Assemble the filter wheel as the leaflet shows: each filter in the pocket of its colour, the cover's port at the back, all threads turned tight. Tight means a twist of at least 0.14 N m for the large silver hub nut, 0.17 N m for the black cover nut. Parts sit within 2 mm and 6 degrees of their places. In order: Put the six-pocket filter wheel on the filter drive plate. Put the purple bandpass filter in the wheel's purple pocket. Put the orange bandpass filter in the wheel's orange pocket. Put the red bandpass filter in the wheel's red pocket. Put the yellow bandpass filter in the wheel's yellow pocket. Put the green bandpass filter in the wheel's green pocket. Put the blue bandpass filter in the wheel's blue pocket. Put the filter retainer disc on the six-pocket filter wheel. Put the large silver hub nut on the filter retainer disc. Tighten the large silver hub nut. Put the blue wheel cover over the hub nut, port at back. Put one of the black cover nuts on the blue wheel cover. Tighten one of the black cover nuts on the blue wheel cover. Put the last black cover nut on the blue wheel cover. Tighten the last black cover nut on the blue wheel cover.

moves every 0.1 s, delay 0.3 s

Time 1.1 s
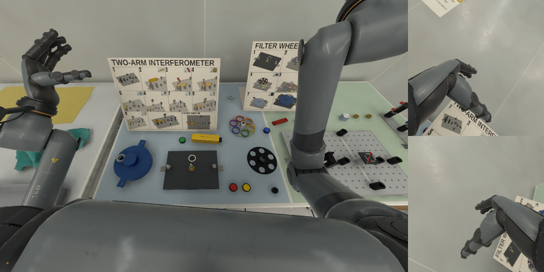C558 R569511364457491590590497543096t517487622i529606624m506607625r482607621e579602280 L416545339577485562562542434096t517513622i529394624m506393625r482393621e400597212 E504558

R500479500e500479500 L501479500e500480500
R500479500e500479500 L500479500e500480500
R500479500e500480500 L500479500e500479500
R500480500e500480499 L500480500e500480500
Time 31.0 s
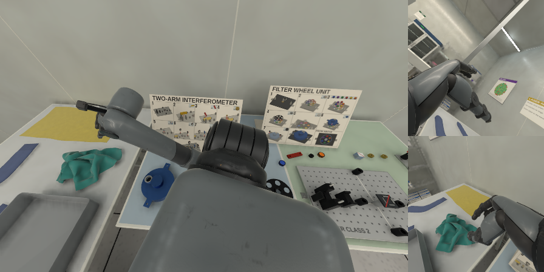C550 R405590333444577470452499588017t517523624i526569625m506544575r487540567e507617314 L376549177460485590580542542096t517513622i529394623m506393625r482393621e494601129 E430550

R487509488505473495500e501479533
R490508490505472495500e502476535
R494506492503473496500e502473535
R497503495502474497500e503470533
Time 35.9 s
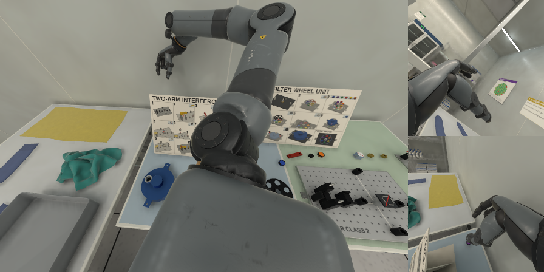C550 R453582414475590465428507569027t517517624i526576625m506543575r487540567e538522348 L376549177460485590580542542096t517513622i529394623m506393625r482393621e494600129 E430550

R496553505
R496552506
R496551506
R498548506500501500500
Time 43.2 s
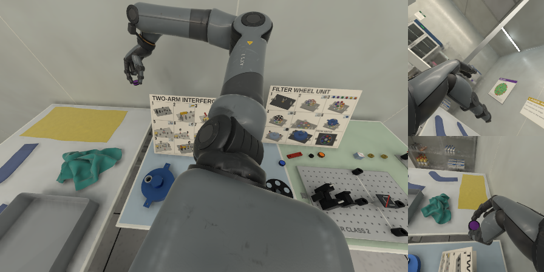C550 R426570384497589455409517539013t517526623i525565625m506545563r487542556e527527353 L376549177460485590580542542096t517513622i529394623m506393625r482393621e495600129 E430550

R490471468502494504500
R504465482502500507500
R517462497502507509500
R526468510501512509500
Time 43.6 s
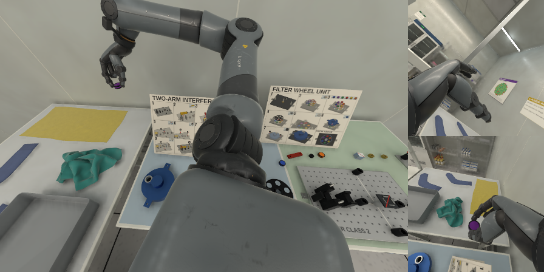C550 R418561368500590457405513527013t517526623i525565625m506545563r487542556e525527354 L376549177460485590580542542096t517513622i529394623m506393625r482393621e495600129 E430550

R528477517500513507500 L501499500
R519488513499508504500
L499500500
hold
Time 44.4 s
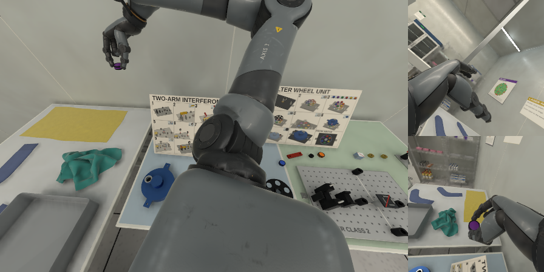C550 R428547372481590460410500543013t517526623i525565625m506545563r487542556e540514343 L376549177460485590580542542096t517513622i529394623m506393625r482393621e495600128 E430550

R501487500e502489500 L500487501e500488501
R501480500e501482500 L499480501e499481499
R501476500e500480500 L500476500e498478498
R500475500e499480500 L500476499e499478498
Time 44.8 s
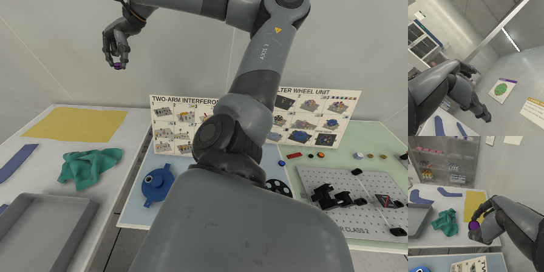C550 R428547372481590460410500543013t518525623i525565625m506545563r486543556e540515343 L376549177460485590580542542096t517513622i529394623m506393625r482393621e494600129 E430550

R500478500e500480500 L500478499e500479499
R500481500e500480500 L500480500e500480501
R499485500e501479500 L500485501e502482503
R500492500e501485499 L500492500e502488503
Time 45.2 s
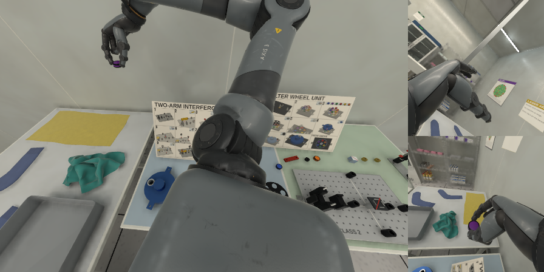C550 R428545372481590460410500543013t518525623i525565624m506545563r486543556e539515344 L376548177460485590580542542096t517513622i529394623m506393625r482393621e494600128 E430550

hold
hold
Rt501512498i499489497 L500500500
hold
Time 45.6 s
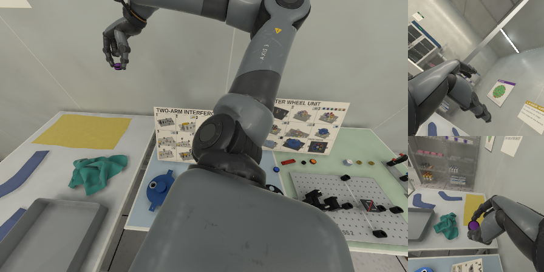C550 R428547372481590460410500543013t518525623i525565624m506545563r486543556e540515343 L376549177460485590580542542096t517513622i529394623m506393625r482393621e494601129 E430550

B500500501
B500500509
B500500525
R499500499 L500500499 B500500542
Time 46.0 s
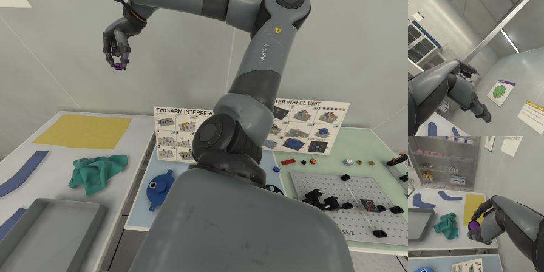C550 R428547372481590460410500543013t517525624i525565625m506545563r486543556e540515343 L376549177460485590580542542096t517513622i529394623m506393625r482393621e495600129 E430550

R497500498 B500500549
L499501497 B500500543
B500500524
R502499501 L501499501 B497500506
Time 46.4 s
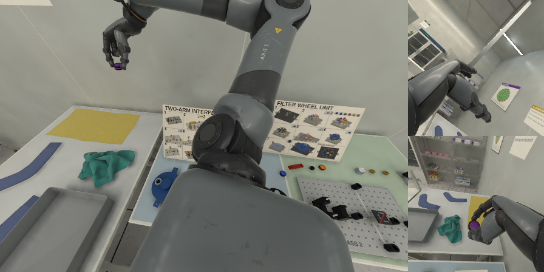C550 R427547372481590460410500543013t517525624i525565625m506545563r486543556e539515343 L376549177460485590580542542096t517513622i529394623m506393625r482393621e494600129 E430550

R504500503 L502498504 B489500497
B478500497
B467500499
B456500500
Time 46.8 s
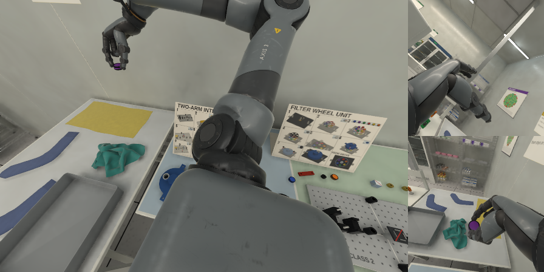C550 R428548372482590460410501543013t517525624i525565625m506545563r486543556e541515343 L376550177460485591581541542096t517513622i529394623m506393625r482393621e496600129 E430550

B448500500
B442500501
B438500501
R501500501 B435500500
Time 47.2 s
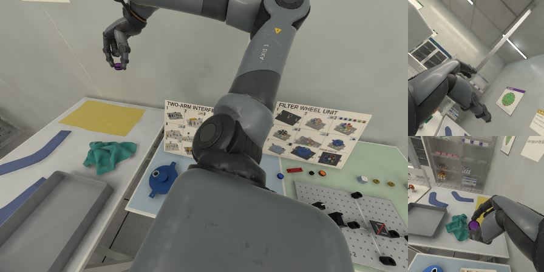C550 R428547372481590460410500543013t517525624i525565625m506545563r486543556e540515343 L376550177460485591580542542096t517513622i529394623m506393625r482393621e495601129 E430550

B435500500
B438500500
B442500500
B449500500
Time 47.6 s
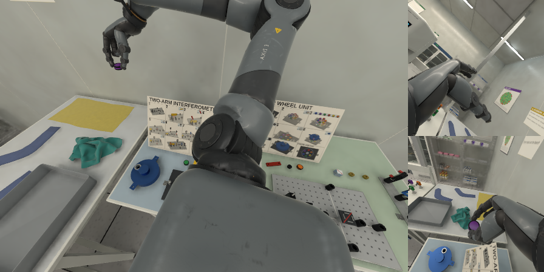C550 R428547372481590460410500543013t517525624i525565625m506545563r486543556e539515343 L376549177460485590580542542096t517513622i529394623m506393625r482393621e494601129 E430550

B458500500
B468500500
B478500500
B490500500
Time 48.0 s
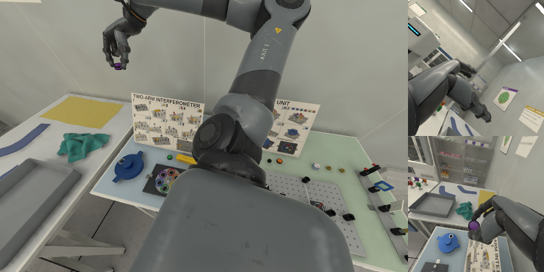C550 R428547372481590460410500543013t517525624i525565625m506545563r486543556e538515344 L376549177460484590580542543096t517513622i529394623m506393625r482393621e493601129 E430550

B498500496
B501500488
B501500476
R502500501 L501499501 B500500465
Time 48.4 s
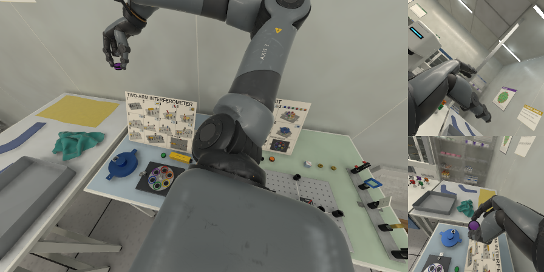C550 R428547372481590460410500543013t517525624i525565625m506545563r486543556e539515344 L376549177460484590580542542096t517513622i529394623m506393625r482393621e494601129 E430550

L503498501 B500500455
R504499501 B500500448
L500500501 B500500441
R499500500 B500500435
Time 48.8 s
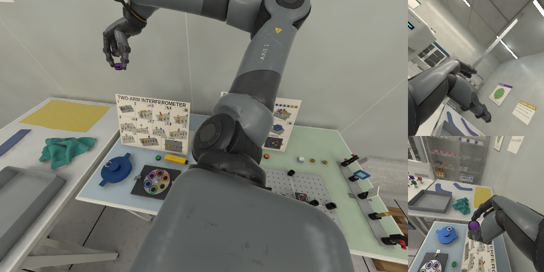C550 R428547372481590460410500543013t517525624i525565625m506545563r486543556e540515343 L376549177460485591580542542096t517513622i529394623m506393625r482393621e494601129 E430550

R499500500500501500500 B500500429
Rt504511497 B500500424
L502499501 B500500421
R503499501 B500500420
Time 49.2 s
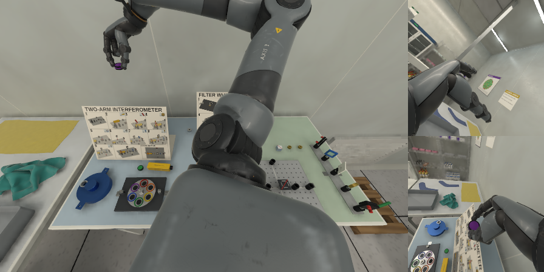C550 R428547372481590460410500543013t517525624i525565625m506545563r486543556e540515343 L376550177460485591580542542096t517513622i529394623m506393625r482393621e495601129 E430550

B500500420
B500500420
B500500423
Rt501511498 B500500427
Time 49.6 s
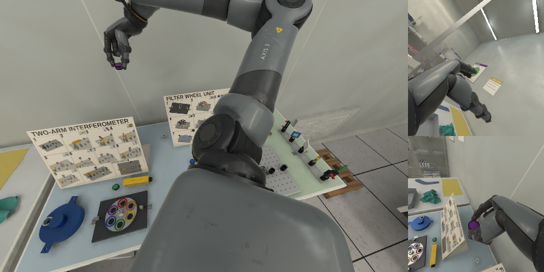C550 R428547372481590460410500544013t518525623i525565625m506545563r486543556e540515343 L376549178460485591580542542096t517513622i529394623m506393625r482393621e494601129 E430550

R500500499 B500500434
B500500440
L500500499 B500500448
R499499499 L500500498 B500500456
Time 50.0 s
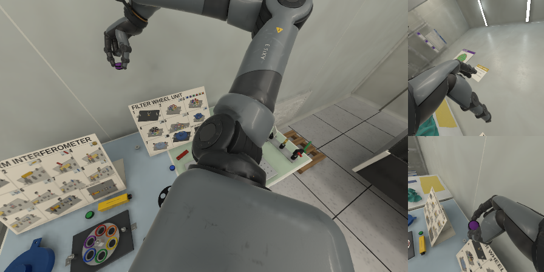C550 R428547372481590460410500544013t517525623i525565625m506545563r486543556e540515343 L376549178460485591580542542096t517513622i529394623m506393625r482393621e494601129 E430550

B500500466
R499500499 B500500476
L500500499 B500500486
R498500499500499500500 L500500498
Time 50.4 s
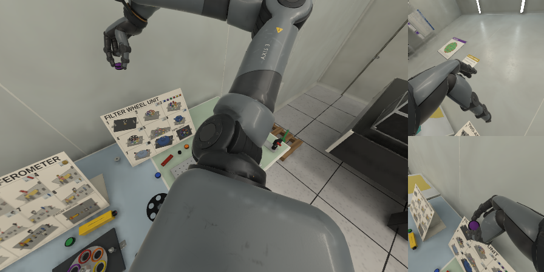C550 R428547372481590460410500544013t517525624i525565625m506545563r486543556e540515343 L376549177460485590580542542096t517513622i529394623m506393625r482393621e494601129 E430550

hold
hold
hold
hold
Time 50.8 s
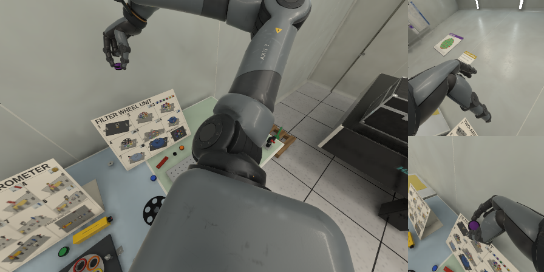C550 R428547372481590460410500543013t517525624i525565625m506545563r486543556e540515343 L376549177460485590580542542096t517513622i529394623m506393625r482393621e494600129 E430550

hold
E503501
E517502
E542504
E572507
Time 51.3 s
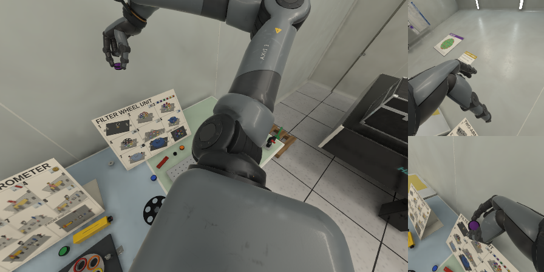C550 R428547372481590460410500543013t517525624i525565625m506545563r486543556e540515343 L376549177461485591581542542096t517513622i529394623m506393625r482393621e494600129 E430550

E602509
E627512
E645513
E657515
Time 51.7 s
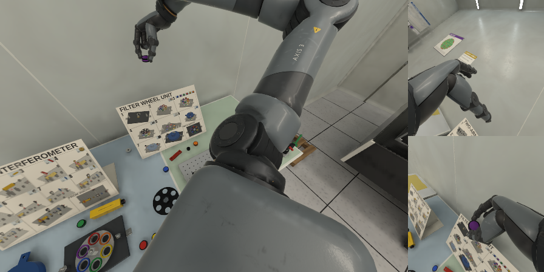C551 R467547386471590466424500565013t517525624i525565625m506545563r486543556e568515330 L366549212485485598589542520096t517513622i529394623m506393625r482393621e468600134 E445552

E661515
E657514
E645513
E625511
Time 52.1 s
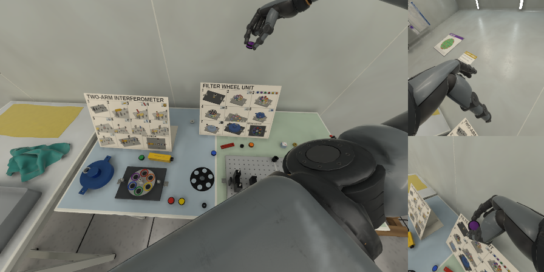C555 R569545376457590491480500598013t517525624i525565625m506545563r486543556e614513269 L383548299548485586582542462096t517513622i529394623m506393625r482393621e416599176 E482555

E598509
E567506
hold
hold
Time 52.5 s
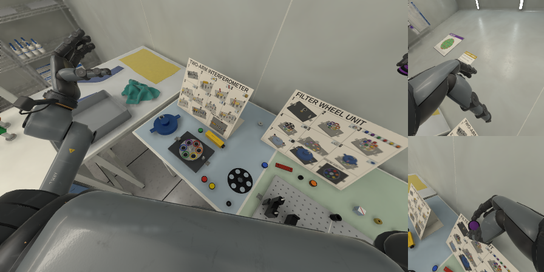C558 R637545316459590516536500593013t517525624i525565625m506545563r486543556e616512202 L439547354587485546548542423096t517513622i529394623m506393625r482393621e399598232 E516558

hold
hold
hold
hold
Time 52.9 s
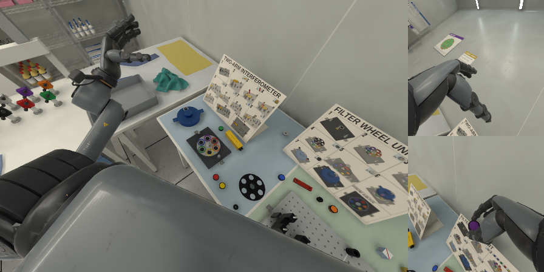C559 R646544298461590521548500588013t517525624i525565625m506545563r486543556e611512188 L455546361593485535538542417096t517513622i529394623m506393625r482393621e400598245 E523559

hold
L496504501497498502500
L491508502494495503500
L486512502491493505500
L483515503488491506500
L482516504487490507500
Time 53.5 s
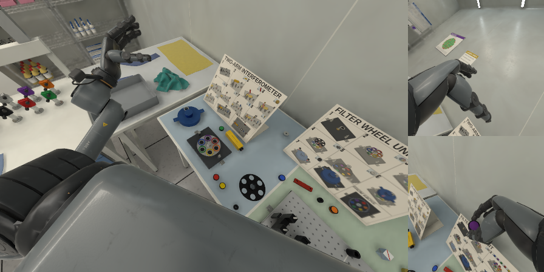C559 R646544298461590521548500588013t517525624i525565625m506545563r486543556e611512188 L453548362592488538540539417096t517513622i529394623m506393625r482393621e398596243 E523559

L482516504487490507500
L482516505487491507500
L482516505487491507500
L483516505487490507500
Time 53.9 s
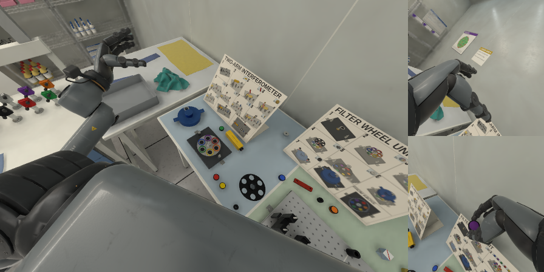C559 R646544298461590521548500588013t517525624i525565625m506545563r486543556e611512188 L445556364586506551548527417096t517513622i529394623m506393625r482393621e392585237 E523559

L483517505487490507500
L483516505487490507500
L483516505487490507500
L483516505487490507500
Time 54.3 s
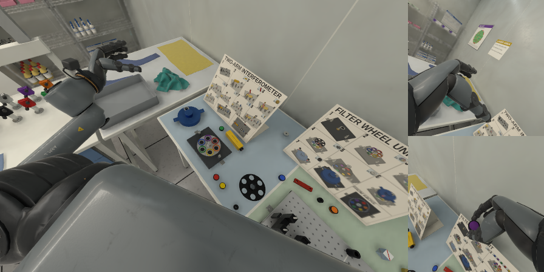C559 R646544298461590521548500588013t517525624i525565625m506545563r486543556e611512188 L437564366576526560558516420096t517513622i529394623m506393625r482393621e386572235 E523559

L483517506487490507500e492476510
L483517506487491508500e494483512
L483516506487491508500e495488514
L483516506487490507500e495491515
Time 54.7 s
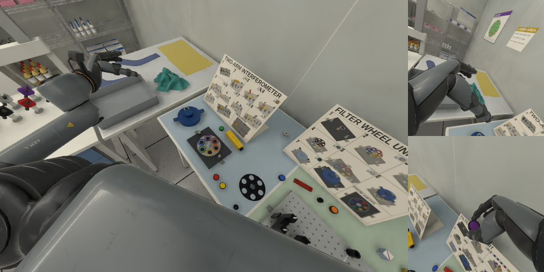C559 R646544298461590521548500588013t517525624i525565625m506545563r486543556e611512188 L429572369563545563568508427096t517513622i529394623m506393625r482393621e381560238 E523559

L483516507487490507500e496495519
L483517507487490507500e497499521
L484516506488491507500e498500521
L487513505490493506500e499501519
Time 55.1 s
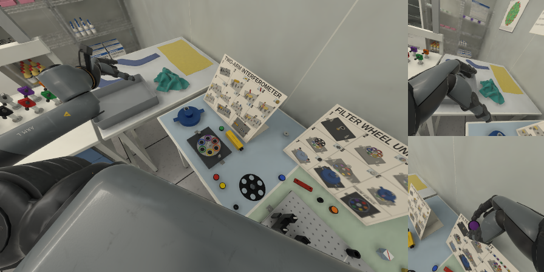C559 R646544298461590521548500588013t517525624i525565625m506545563r486543556e611512188 L421580371548564560577502436096t517513622i529394623m506393625r482393621e379556244 E523559

L491509503493495504500e500501515
L496504501496497502500
L499501500
hold
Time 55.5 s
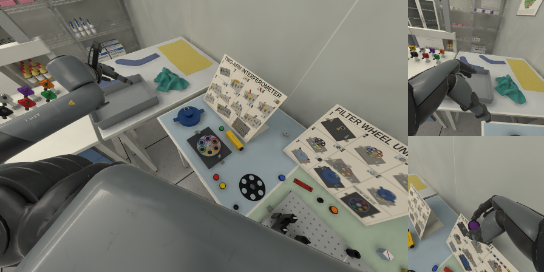C559 R646544298461590521548500588013t517525624i525565625m506545563r486543556e611512188 L414587373536576554584500445096t517513622i529394623m506393625r482393621e379556251 E523559

hold
R490507504500498500500
R480515508500496500500
R471522511500494500500
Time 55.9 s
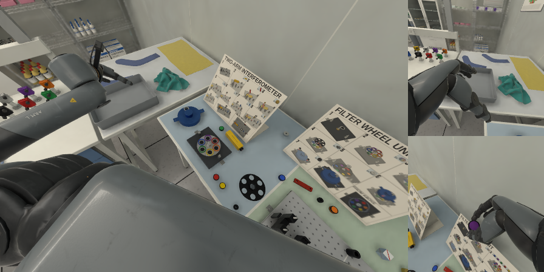C559 R646544298461590521548500588013t517525624i525565625m506545563r486543556e611512188 L414587373535577554584500446096t517513622i529394623m506393625r482393621e378556252 E523559

R464526513499493500500
R460529514499493500500
R459530515500492500500
R460530515500492500500
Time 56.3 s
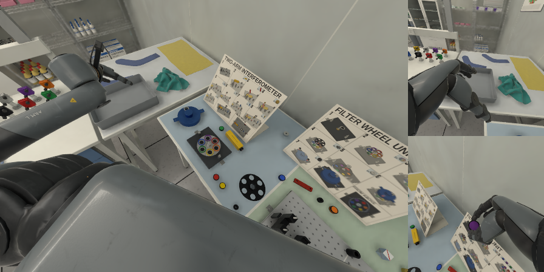C559 R634553302460590517540501591013t517525624i525565625m506545563r486543556e611512188 L414587373535577554584500446096t517513622i529394623m506393625r482393621e378556252 E523559

R460530515500492500500
R460530514500492500500
R460530514499492500500
R460530515499493500500
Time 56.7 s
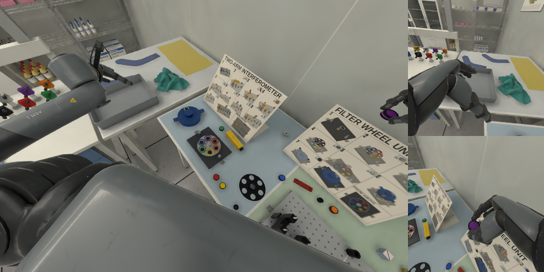C559 R616567309458590511529501596013t517525624i525565625m506545563r486543556e615515192 L414587373535577554584500446096t517513622i529394623m506393625r482393621e379556252 E523559

R460530515500493500500
R460530515500492500500
R460530515500492500500
R460531514500492500500
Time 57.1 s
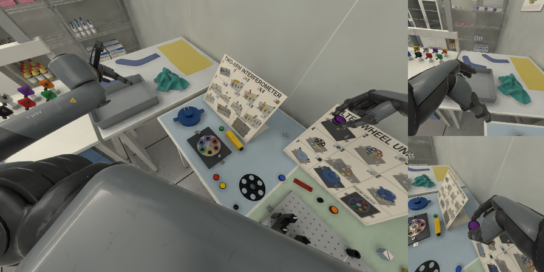C559 R598580315457590505517503598013t517525624i525565625m506545563r486543556e621524199 L414587373535577554584500446096t517513622i529394623m506393625r482393621e379556252 E523559

R460530515500492500500
R460530515500492500500
R460529515500493500500
R460529514500493500500e499533534
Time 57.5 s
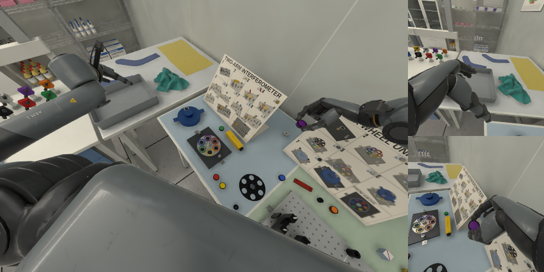C559 R581594321457590499505503600013t517525624i525565625m506545563r486543556e627540211 L414587373535577554584500446096t517513622i529394623m506393625r482393621e378556252 E523559

R460530514500492500500
R460530514500492500500
R460530515500493500500
R460530515500493500500
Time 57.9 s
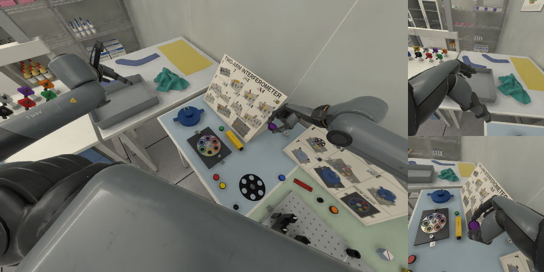C559 R563607328458590493492504600013t517525624i525565625m506545563r486543556e627555226 L414587373535577554584500446096t517513622i529394623m506393625r482393621e378556252 E523559

R459530514500492500500
R459530514500492500500
R460530515500492500500
R460530515500493500500
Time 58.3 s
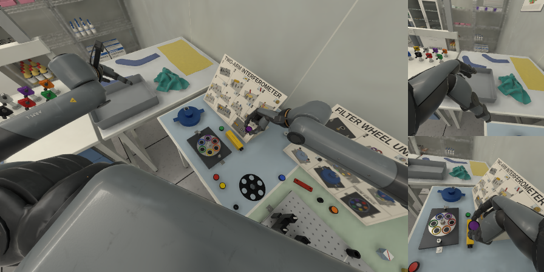C559 R545620334459590487481505598013t517525624i525565625m506545563r486543556e621570241 L414587373535577554584500446096t517513622i529394623m506393625r482393621e378556252 E523559

R460529515500493500500
R460530515500492500500e471514531
R461530514500492500500
R462529514500493500500
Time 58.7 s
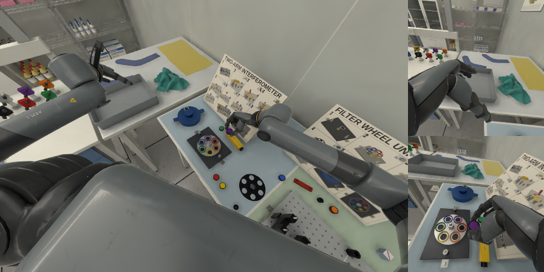C559 R527633340461590481469506595013t517525624i525565625m506545563r486543556e609579255 L414587373535577554584500446096t517513622i529394623m506393625r482393621e379556252 E523559

R464529513500494500500
R476525510500496500500
R489521505500498500500
R498512502
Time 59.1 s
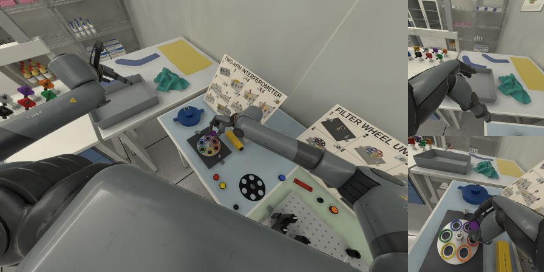C559 R510646346463590476458507590013t517525624i525565625m506545563r486543556e595585267 L414587373535577554584500446096t517513622i529394623m506393625r482393621e379556252 E523559

R501504500
hold
hold
hold
